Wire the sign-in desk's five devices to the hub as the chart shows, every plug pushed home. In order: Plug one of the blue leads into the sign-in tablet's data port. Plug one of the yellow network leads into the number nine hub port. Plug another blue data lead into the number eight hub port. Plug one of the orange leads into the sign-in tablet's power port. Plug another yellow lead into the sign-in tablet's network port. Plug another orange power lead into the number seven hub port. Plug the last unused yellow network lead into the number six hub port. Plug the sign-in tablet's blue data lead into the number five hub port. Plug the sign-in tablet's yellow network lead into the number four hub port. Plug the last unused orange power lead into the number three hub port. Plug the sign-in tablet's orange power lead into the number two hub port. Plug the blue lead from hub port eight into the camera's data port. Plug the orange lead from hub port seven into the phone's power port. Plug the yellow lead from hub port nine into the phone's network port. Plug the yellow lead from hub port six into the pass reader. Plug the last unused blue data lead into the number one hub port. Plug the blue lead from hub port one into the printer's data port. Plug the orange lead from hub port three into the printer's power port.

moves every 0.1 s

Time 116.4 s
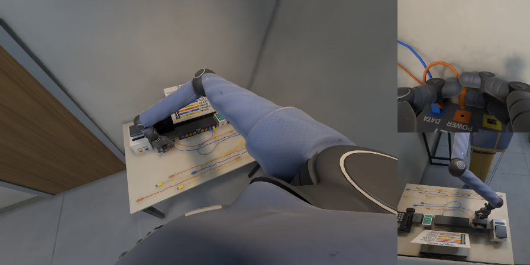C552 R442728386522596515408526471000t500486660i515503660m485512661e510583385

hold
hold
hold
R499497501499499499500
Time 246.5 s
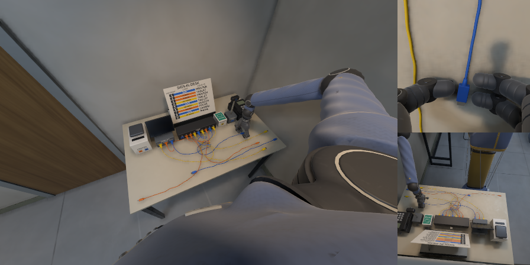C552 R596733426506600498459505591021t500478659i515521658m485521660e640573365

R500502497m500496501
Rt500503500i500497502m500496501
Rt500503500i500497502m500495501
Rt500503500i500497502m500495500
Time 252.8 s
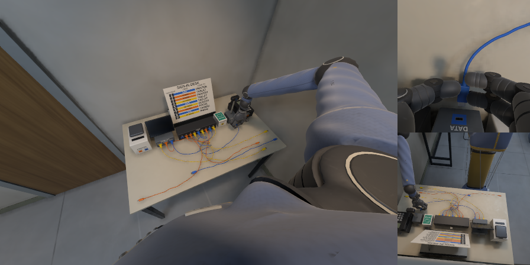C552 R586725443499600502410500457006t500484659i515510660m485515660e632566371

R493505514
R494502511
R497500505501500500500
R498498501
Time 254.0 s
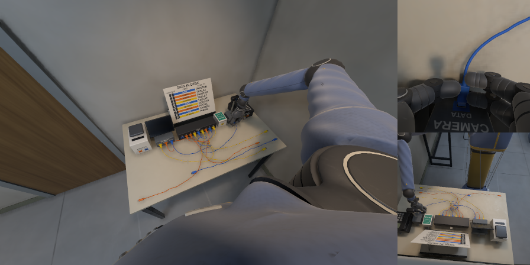C553 R584727451498600502410499457006t500484659i515510660m485515660e626568375

R498498502
R498497503
hold
hold
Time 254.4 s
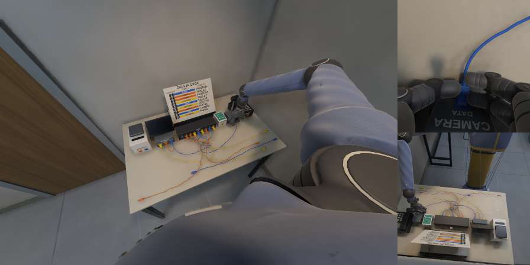C552 R583727452498600502410499457006t500484659i515510660m485515660e625569375

R497498502
R497497504
R496497506t500518489i500486492m500484492
R495497507
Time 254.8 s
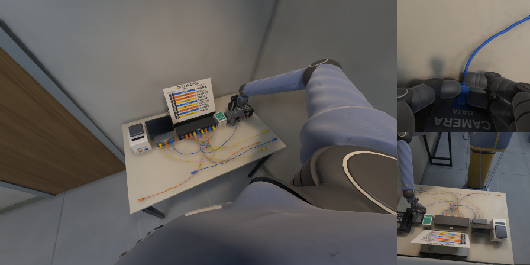C552 R583727453498600502410499457006t500484659i515510660m485515660e624569376

R494497508
R494497508
R495497507
R496497506
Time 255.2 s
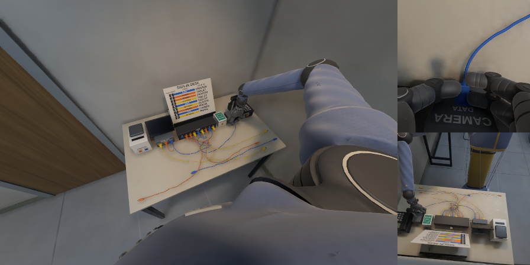C552 R583727454498600502410499457006t500485659i515511660m485516661e622570377

R497497502
R499498499
R499498498
hold
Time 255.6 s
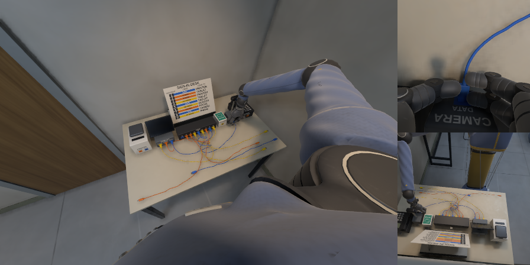C552 R583727453498600503410499457006t500484659i515511660m485515661e624569376

hold
Rt500516489i500487492m500485492
R499498498t500507494i500496496m500494495
R498498498t500496499i500507499m500503498
R498498498t500493500i500511500m500506499
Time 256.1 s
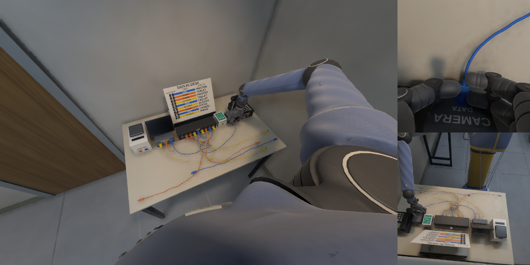C553 R583727453497600503410499457008t500483658i515512659m485516659e624569375

R497498497t500492501i500512502m500507501
Ri500506501m500505501
R499498498t500498500m500502501
Rt500501500
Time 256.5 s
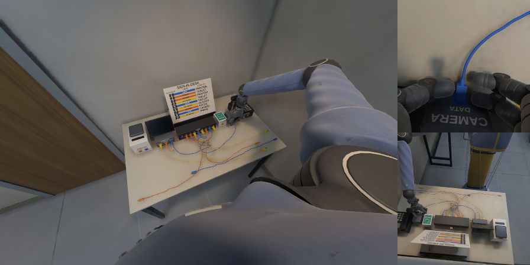C553 R582726453498600503410499457024t500476659i515522660m485522660e624569375

R499494499
R500490498t500501500
R501484495m500499500e503493499
R503480491e508489496
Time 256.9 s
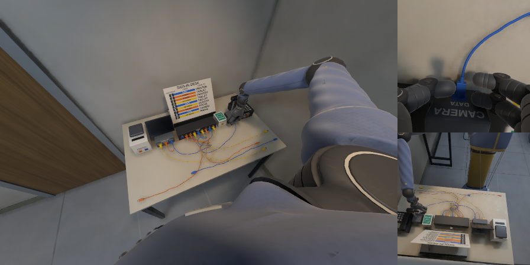C553 R582722451498600503410499457022t500477659i515522660m485522660e626567374

R506475484e517486490
R507473480
R506481486
hold
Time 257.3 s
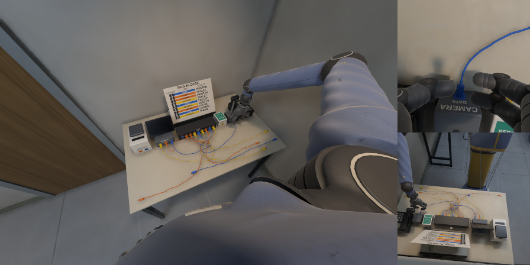C552 R585714446497600503410499457022t500477659i515522660m485521660e634561370

R499499499
hold
hold
hold
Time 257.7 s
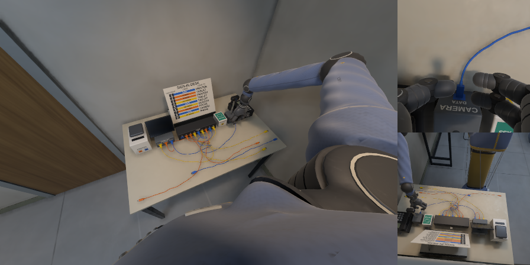C553 R585714446498600503410499457022t500477659i515522660m485521660e634561370

R507492489500502500500t500498500i500502500m500502500
R513487482500505500500
R515486480501510500500
R513487481501515499500
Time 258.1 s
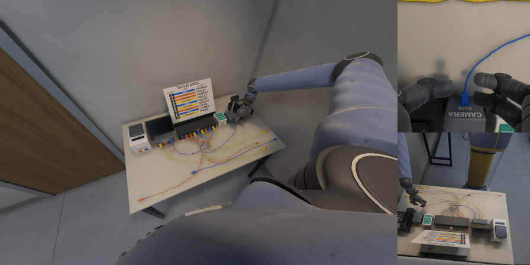C552 R590710439498600504406500467026t500475659i515523660m485523660e641559365

R513489481500518499500
R513490482500519499500
R513492481500519498500e512497489
R514493480499518498500
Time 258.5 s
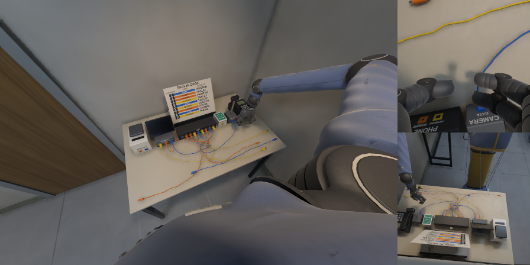C552 R596707432502600504400502495026t500475659i515524660m485523660e649558358

R514494480499518499500
R515496479500518499500
R515497479500518498500
R514498480499518498500
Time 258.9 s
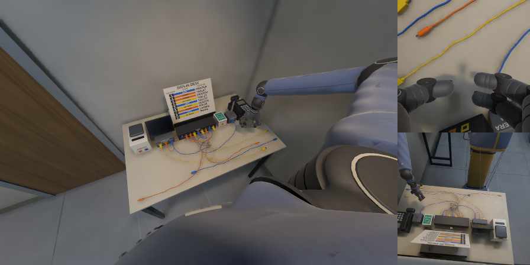C552 R602706424504600503402504519026t500475659i515524660m485523660e655558352

R514499481499518499500
R514501481499519499500
R514503480499519499500
R514504480499518499500e506500493
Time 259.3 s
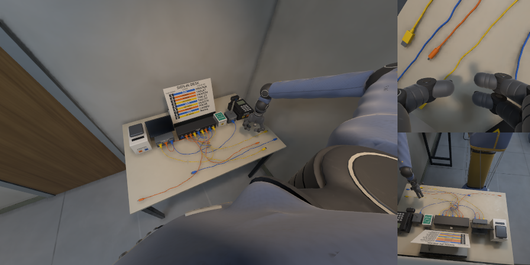C552 R609707415507600500413506549026t500475659i515524660m485523660e660558347

R514505481500518498500
R513507482500518498500
R513510482499518499500
R512510483499518499500
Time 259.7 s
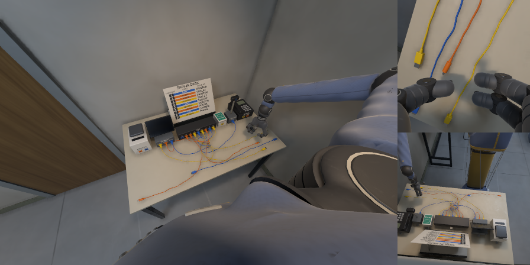C552 R615711408508600497430508571026t500475659i515524660m485523660e662559343

R512512483499518499500
R511513484499518499500
R511513484498518499500
R510512486499517500500
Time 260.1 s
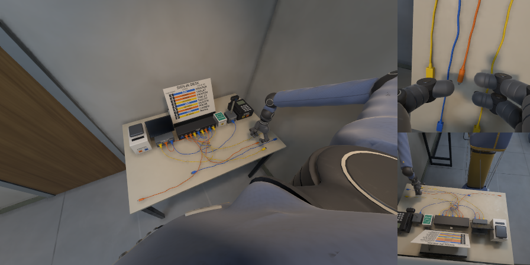C552 R620717401509599493452511587026t500475659i515524660m485523660e663561342

R506507490500510500500
R502501496500503500500
hold
R499498499
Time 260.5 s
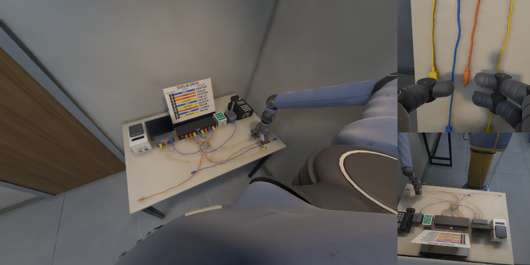C552 R621719400508599492457511590026t500475659i515524660m485523660e664562341

R499500498
R497508497
R495517496500499500500e490506512
R495521496
